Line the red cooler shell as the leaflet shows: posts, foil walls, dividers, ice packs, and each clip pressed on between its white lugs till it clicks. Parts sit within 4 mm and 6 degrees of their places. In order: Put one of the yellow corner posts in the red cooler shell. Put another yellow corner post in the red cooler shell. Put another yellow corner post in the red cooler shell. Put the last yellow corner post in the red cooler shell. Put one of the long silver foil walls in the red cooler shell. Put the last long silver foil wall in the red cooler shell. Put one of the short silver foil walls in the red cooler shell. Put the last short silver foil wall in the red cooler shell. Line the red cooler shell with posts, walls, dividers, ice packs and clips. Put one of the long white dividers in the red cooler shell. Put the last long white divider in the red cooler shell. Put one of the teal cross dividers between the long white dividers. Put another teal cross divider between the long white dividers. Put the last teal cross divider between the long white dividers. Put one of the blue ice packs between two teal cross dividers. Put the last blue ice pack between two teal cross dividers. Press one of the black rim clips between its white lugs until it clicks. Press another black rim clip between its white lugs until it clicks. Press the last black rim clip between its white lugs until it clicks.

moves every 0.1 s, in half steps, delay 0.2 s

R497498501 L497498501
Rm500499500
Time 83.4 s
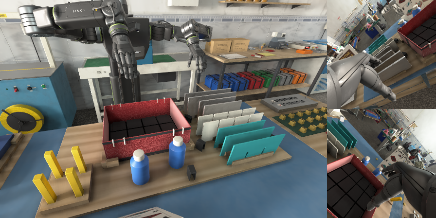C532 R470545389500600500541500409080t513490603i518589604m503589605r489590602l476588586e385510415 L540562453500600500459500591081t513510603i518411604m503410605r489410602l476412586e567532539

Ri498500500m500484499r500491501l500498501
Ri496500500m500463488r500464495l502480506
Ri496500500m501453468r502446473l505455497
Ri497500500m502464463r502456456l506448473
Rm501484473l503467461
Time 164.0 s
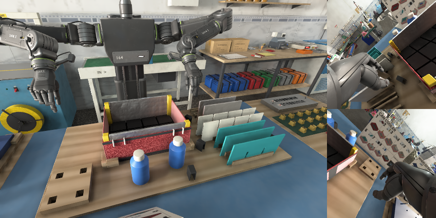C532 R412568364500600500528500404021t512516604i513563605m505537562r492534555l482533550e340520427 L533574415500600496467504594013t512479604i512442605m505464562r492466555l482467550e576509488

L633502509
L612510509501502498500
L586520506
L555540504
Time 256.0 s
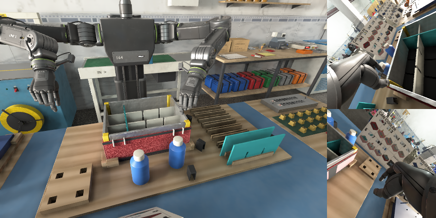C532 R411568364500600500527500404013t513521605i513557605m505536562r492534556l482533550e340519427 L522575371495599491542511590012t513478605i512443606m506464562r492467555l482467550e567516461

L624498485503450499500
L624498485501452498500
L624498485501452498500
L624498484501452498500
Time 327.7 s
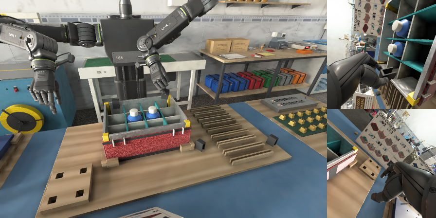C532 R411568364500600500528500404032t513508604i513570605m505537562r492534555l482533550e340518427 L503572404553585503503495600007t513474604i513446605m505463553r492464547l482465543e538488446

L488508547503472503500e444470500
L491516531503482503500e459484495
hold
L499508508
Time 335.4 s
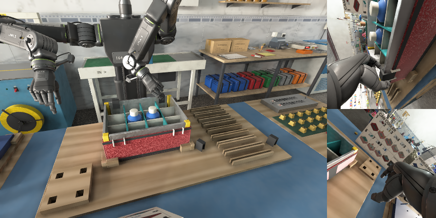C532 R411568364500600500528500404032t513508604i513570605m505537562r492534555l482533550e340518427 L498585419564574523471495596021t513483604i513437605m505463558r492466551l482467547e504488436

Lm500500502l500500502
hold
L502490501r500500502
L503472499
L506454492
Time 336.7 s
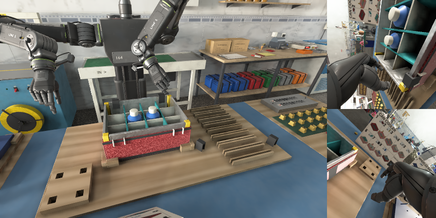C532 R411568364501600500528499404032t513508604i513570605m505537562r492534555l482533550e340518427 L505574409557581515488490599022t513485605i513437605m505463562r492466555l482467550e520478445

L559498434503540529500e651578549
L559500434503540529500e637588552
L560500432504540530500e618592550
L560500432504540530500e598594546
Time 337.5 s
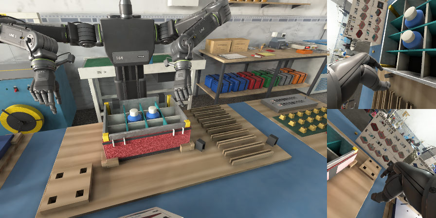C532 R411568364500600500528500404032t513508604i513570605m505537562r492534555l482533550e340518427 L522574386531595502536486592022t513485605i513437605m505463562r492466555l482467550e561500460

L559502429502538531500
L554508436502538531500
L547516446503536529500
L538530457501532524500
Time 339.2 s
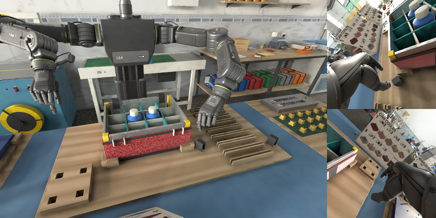C532 R411568364500600500528500404032t513508604i513570605m505537562r492534555l482533550e340518427 L538587366500600500570500571022t513485605i513437605m505463562r492466555l482467550e562528453

L499554502500504500500
L499570502499504502500
L497576501
L497572501e482540486
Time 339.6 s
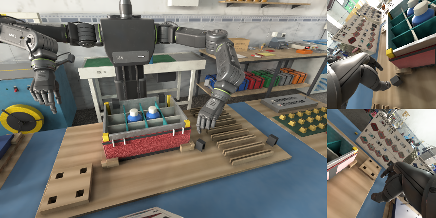C532 R411568364500600500528500404032t513508604i513570605m505537562r492534555l482533550e340518427 L538591366500600500571500570022t513485605i513437605m505463562r492466555l482467550e562531452

L498560504
L500544504
L500528504
hold
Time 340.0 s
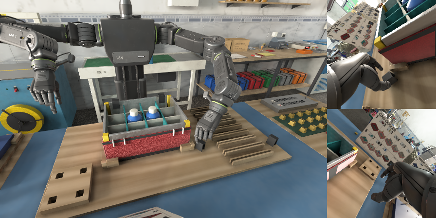C532 R412568364500600500528500404032t513508604i513570605m505537562r492534555l482533550e340518427 L538603365499600500572500569022t513485605i513437605m505463562r492466555l482467550e559537450

hold
hold
hold
Lt500496500i500503500
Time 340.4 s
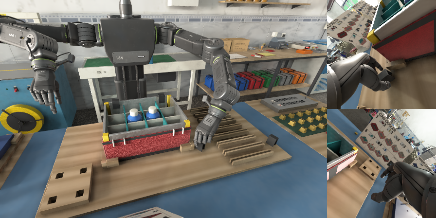C532 R411568364500600500528500404032t513508604i513570605m505537562r492534555l482533550e340518427 L538607365500600500572500569022t513485605i513437605m505463562r492466555l482467550e559539450

Lt500494500i500505500
Lt500494500
Lt500494500i500505500
Lt500494500i500505500
Lt500495500i500505500
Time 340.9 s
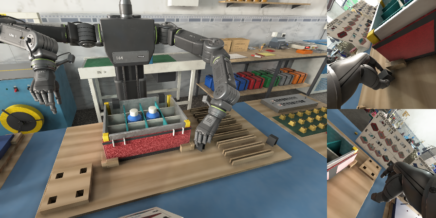C532 R411568364500600500528500404032t513508604i513570605m505537562r492534555l482533550e340518427 L538607365500600500572500569015t513479605i513441605m505463562r492466555l482467550e559539450

Lt500494500i500505500
Lt500498499i500502499
Lt501491497i501508498m500500499l500500499
Lt501485494i502514495m500500497r500500497l500500498
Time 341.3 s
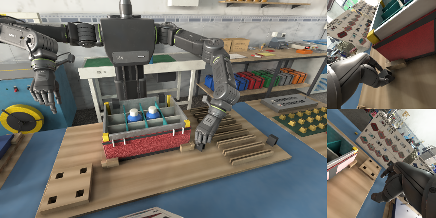C532 R411568364500600500528500404032t513508604i513570605m505537562r492534555l482533550e340518427 L538607365500600500572500569008t513475605i513445606m505463562r492466555l482467550e559539450

L499496502t502481493i503518494l501500498
L499480502t501483494m500500497l501500498
L499460502m500500497r500500498l501499498
L499430502r500500498
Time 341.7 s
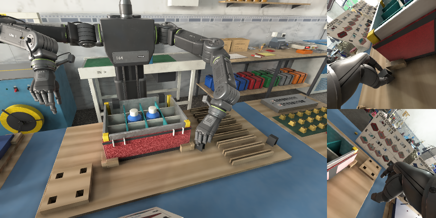C532 R411568364500600500528500404032t513508604i513570605m505537562r492534555l482533550e340518427 L538607365500600500572500569006t513473604i513446605m505463559r492466553l482467548e559539450

L499402502m500500497r500500498l500500498
L498380504e514434508
L495370502t502483494m500500498r500500498l500500498e508430506
L480376500m500500498r500500498e501432503
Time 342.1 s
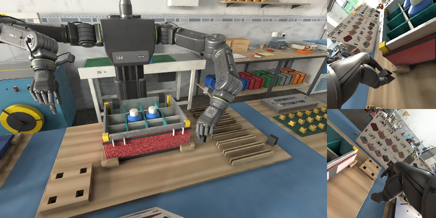C532 R411568364500600500528500404032t513508604i513570605m505537562r492534555l482533550e340518427 L538595365500600500572500569006t513473604i513446605m505463556r492466551l482467546e561535451

L467394497502494501500
L449420493501482503500m500499498r500499498l500499498
L434444491501468507500
L416466488502460510500
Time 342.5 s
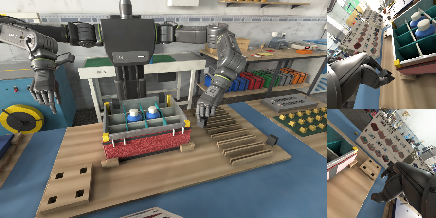C532 R411568364500600500528500404032t513508604i513570605m505537562r492534555l482533550e340518427 L534576365500600500571500571006t513473604i513446605m505463554r492466549l482466545e562523452

L402482484502454510500e467450475
L392492482502452510500r499499499
L388498482502452510500
L385500484502452512500
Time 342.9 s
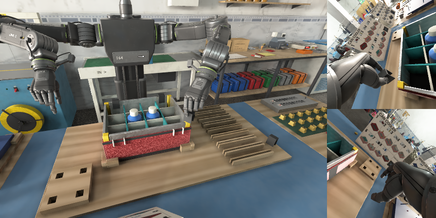C532 R412568364500600500528500404032t513508604i513570605m505537562r492534555l482533550e340518427 L521571362495600501553502585007t513473604i513446605m505462553r492465547l482465543e560516451

L385500484502452512500e424450454
L387500484502452512500e420464453
L385500484502450512500e418478454
L386500482502450510500e411488453
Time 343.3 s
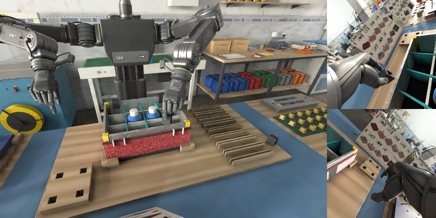C532 R411568364500600500528500404032t513508604i513570605m505537562r492534555l482533550e340518427 L502571358490599500528503596007t513473604i513446605m505462553r491464547l482465543e549506444

L386500482502450510500e414508452
L388500482501450509500e418526454
L390500483500452511500e416530458
L403500487500456511500e417524465
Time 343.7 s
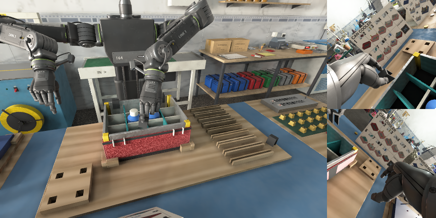C532 R411568364500600500528500404032t513508604i513570605m505537562r492534555l482533550e340518427 L483571355485599499501501600007t513473604i513446605m505462553r491464547l482465543e536503436

L420502490499464508500
L443508495499476506500
L466514498499486502500
L485512500499492502500
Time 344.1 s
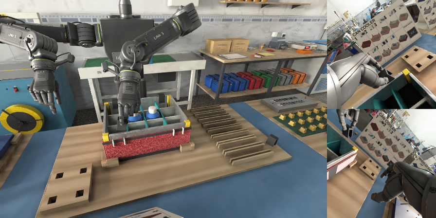C532 R411568364500600500528500404032t513508604i513570605m505537562r492534555l482533550e340518427 L467572351481598495477501597007t513473604i513446605m505462553r491464547l482465543e523507430

hold
hold
L501500503
hold
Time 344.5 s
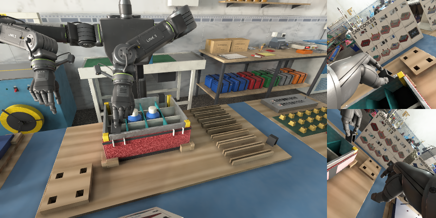C532 R411568364500600500528500404032t513508604i513570605m505537562r492534555l482533550e340518427 L464574351480598494472501596007t513473604i513446605m505462553r491464547l482465543e518509429

hold
Lt503484495l501501502
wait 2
Lt502483494l501501501
hold
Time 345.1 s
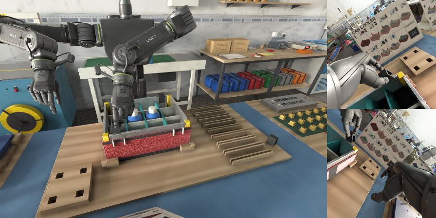C532 R411568364500600500528500404032t513508604i513570605m505537562r492534555l482533550e340518427 L464574351480598494472501596007t513473604i513446605m505462553r491464547l482466544e518509428

Ll501501501
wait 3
L503500503499500497500
L505502504496500494500
L504506506496500494500e501510498
L502510505e502522494
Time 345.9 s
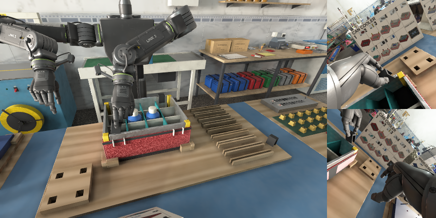C532 R411568364500600500528500404032t513508604i513570605m505537562r492534555l482533550e340518427 L464574351481598493473501596007t514474604i513446605m505462553r491464547l483468545e518509428

L502512505499500497500e504524495
L503514503
L502512501
L502512501
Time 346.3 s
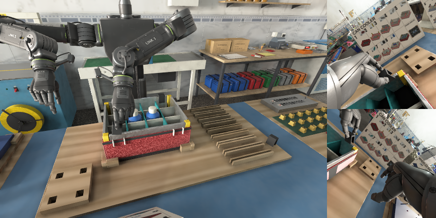C532 R411568364500600500528500404032t513508604i513570605m505537562r492534555l482533550e340518427 L465576351483598492473503596007t514474604i513446605m505462553r491464547l483468545e518511428

L503512499
L503512499
L502510501
L504508502
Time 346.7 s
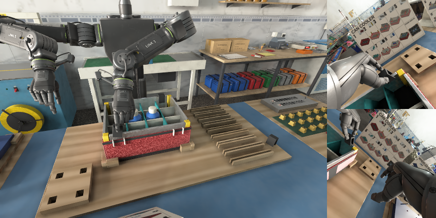C532 R411568364500600500528500404032t513508604i513570605m505537562r492534555l482533550e340518427 L465578351484598492473503596007t514474604i513446605m505462553r491464547l483468545e518513428

L505506504
L508504506
L507502505501500494500
L501502503503500484500
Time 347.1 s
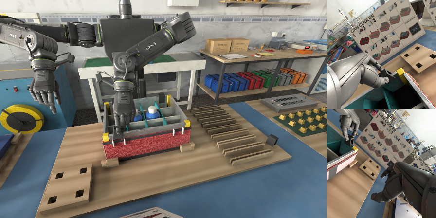C532 R411568364500600500528500404032t513508604i513570605m505537562r492534555l482533550e340518427 L465580350484598492473503596007t514474604i513446605m505462553r491464547l483468545e518514427

L493504501507500475500e456514490
L487506501508500471500e449528487
L486510498508500471500e449530491
L491510501e463530491
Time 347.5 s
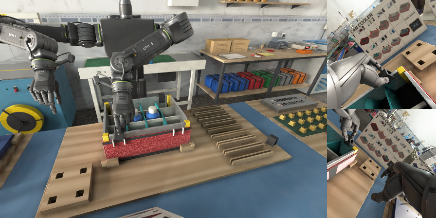C532 R411568364500600500528500404032t513508604i513570605m505537562r492534555l482533550e340518427 L465581351493600494473503596007t514474604i513446605m505462553r491464547l483468545e516514427

L495512502e481530494
L498512504e493528495
L501512503e499526497
L501512503e499524497
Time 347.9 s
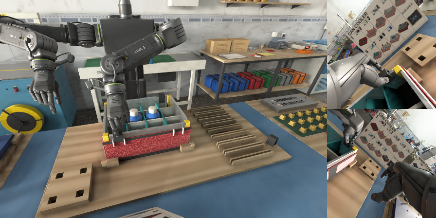C532 R411568364500600500528500404032t513508604i513570605m505537562r492534555l482533550e340518427 L464582350503600498473503596007t514474604i513446605m505462553r491464547l483468545e510519425

L501514503e501526498
L501512503e501526498
L503514503e503526499
L501498503e494504498
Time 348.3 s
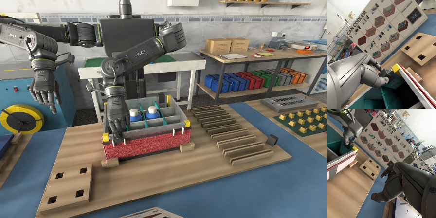C532 R411568364500600500528500404032t513508604i513570605m505537562r492534555l482533550e340518427 L464584350503600497473503596007t513473604i513446605m505462553r491464547l483468545e510522425

hold
L501498503
hold
hold
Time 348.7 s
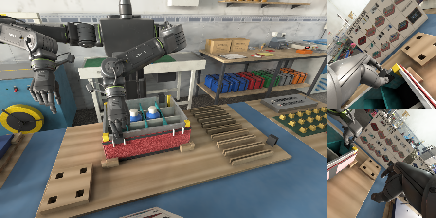C532 R411568364501600500528500404032t513508604i513570605m505537562r492534555l482533550e340518427 L464585350503600497473503596006t513473604i513446605m505462553r491464547l483468545e510524425

hold
hold
L500498504
Le500508500
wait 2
Le500510500
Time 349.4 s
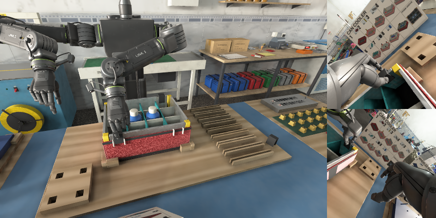C532 R411568364500600500528500404032t513508604i513570605m505537562r492534555l482533550e340518427 L464585350503600497473503596006t513473604i513446605m505462553r491464547l483468545e511523425

L500500504
hold
hold
hold
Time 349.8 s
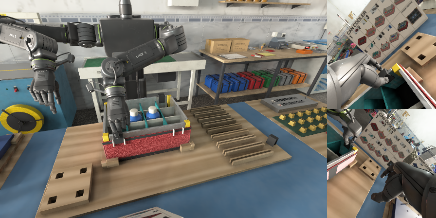C532 R411568364500600500528500404032t513508604i513570605m505537562r492534555l482533550e340518427 L464585350503600497473503596006t513473604i513446605m505462553r491464547l483468545e511524425

Lt501492498i501509498e500512500
Lt500501500i500501500
Li500499500e499520497
Lt500502500i500499500
Lt500502500i500499500
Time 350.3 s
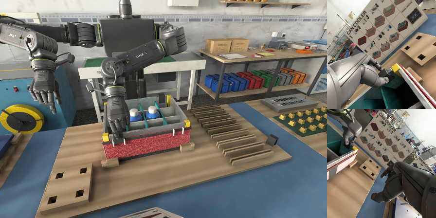C532 R411568364500600500528500404032t513508604i513570605m505537562r492534555l482533550e340518427 L464585350503600497473503596007t513473604i513445606m505462553r491464547l483468545e511525425

Lt500503500i500498500
Lt500509500i500492499m500501504r500500502l500500501
Lt500509500m500500505r500501503
Li500496500m500500505r500502506l500499503
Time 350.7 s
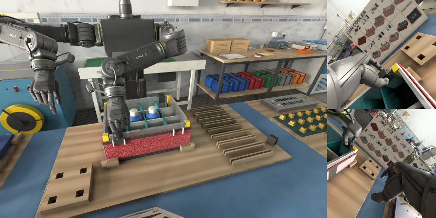C532 R411568364500600500528500404032t513508604i513570605m505537562r492534555l482533550e340518427 L463585350503600498473503596010t513475604i513442606m505462553r491464547l483468545e512527425

Lm500500505r500501503
Lm500501504r500500502l500500502
Lm500501504r500500502
Re501502498 Ll500500501e498514499
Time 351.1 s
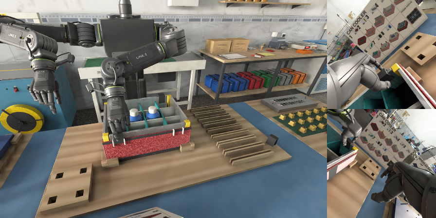C532 R411568364500600500528500404032t513508604i513570605m505537562r492534555l482533550e340518427 L464585350503600497473503596022t513484604i513436605m505463558r491466552l482467548e512527425

Ll500500502
L503490503r500500502e499518497
L504474502e504506502
L509456504500498500500e509494499
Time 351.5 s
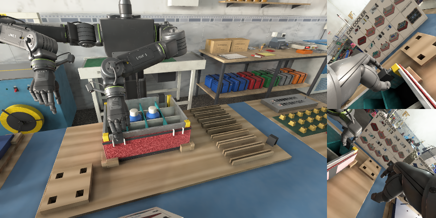C532 R411568364501600500528500404032t513508604i513570605m505537562r492534555l482533550e340518427 L463585350503600498473503596022t513485604i513436606m505464562r491466553l482467549e512528425

L517440505498496499500r500500501
L535444509496490500500e530466506
L556454511492482503500e542452509
L582472516489472506500e558442516
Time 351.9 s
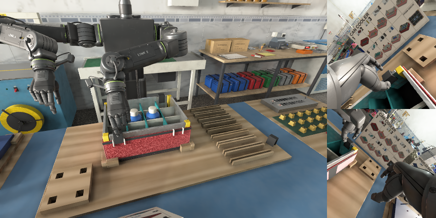C532 R411568364500600500528500404032t513508604i513570605m505537562r492534555l482533550e340518427 L465579350503600497472503596022t513485604i513436606m505464562r491466555l482467550e514527425

L607486520486462507500e565438521
L625494523486456507500e575452528
L633498524486454507500e575458532
L635500525484454506500e565456532
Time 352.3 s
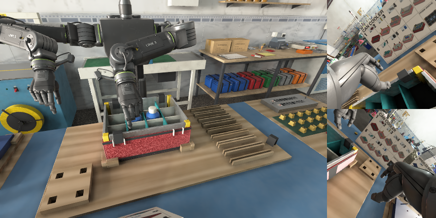C532 R411568364501600500528500404032t513508604i513570605m505537562r492534555l482533550e340518427 L473574352502600493463508592022t513485604i513436606m505464562r491466556l482467550e522519428

L635500525483454508500e559454534
L635500525483454508500e560466537
L635500525483454508500e562482538
L635500525484454506500
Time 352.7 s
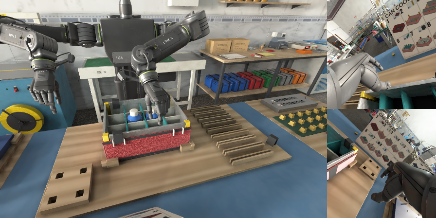C532 R411568364501600500528500404032t513508604i513570605m505537562r492534555l482533550e340518427 L497573356501598482438514577022t513485604i513436606m505464562r491466556l482467550e534511433

L635500525484454506500
L636500523484454506500
L633500524483454508500e557510540
L633500524483454508500e550510536
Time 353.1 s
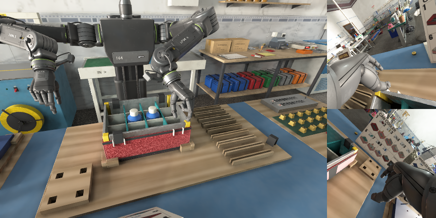C532 R411568364501600500528500404032t513508604i513570605m505537562r492534555l482533550e340518427 L519573359502596473420517557022t513485604i513436606m505464562r491466556l482467550e545509440

L633500524483454508500e547510538
L633500524484454506500e543514536
L633502524484454506500e540516534
L631502524484454506500e534516532
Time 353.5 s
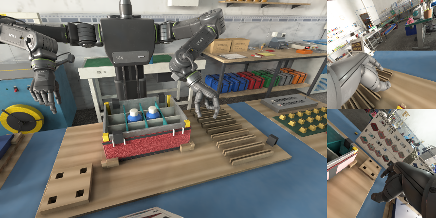C532 R411568364501600500528500404032t513508604i513570605m505537562r492534555l482533550e340518427 L541574363505594465407517533022t513485604i513436606m505464562r491466556l482467550e554511447

L631502524482454506500e530516530
L631500524482456506500e528518527
L631500524482456507500e525518524
L631500524482454507500
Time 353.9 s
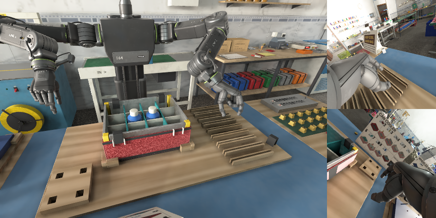C532 R411568364500600500528500404032t513508604i513570605m505537562r492534555l482533550e340518427 L562574366511591459401515506022t513485604i513436606m505464562r491466556l482467550e560513453

L631500524482454507500
L631500525484454506500
L629500523484454506500e502520501
L619506522484456506500
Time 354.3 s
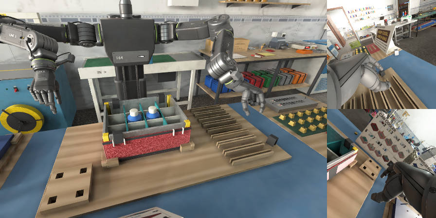C532 R411568364500600500528499404032t513508604i513570605m505537562r492534555l482533550e340518427 L584574370518587454403510480022t513485604i513436606m505464562r491466556l482467550e564516457

L603514518482458506500
L581532515485466504500
L558552512
L537562509
